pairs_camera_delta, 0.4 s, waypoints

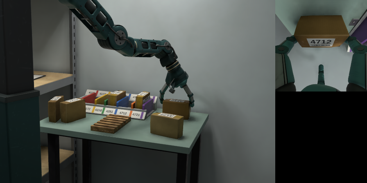R 182 22 1612, 14 72 67, -68 -42 60, 133, tips 0 -76 153, 65 37 153, -64 37 154. Base. Camera 455, 2 -98 -22

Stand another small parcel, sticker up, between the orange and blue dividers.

position x=-1 y=-8 z=-2 rotation rx=+0.0 ry=-0.5 rz=-0.1 grip=-27 thumb thumb_x=+0 thumb_y=+13 thumb_z=+2 index index_x=-15 index_y=-9 index_z=+2 middle middle_x=+14 middle_y=-8 middle_z=+2
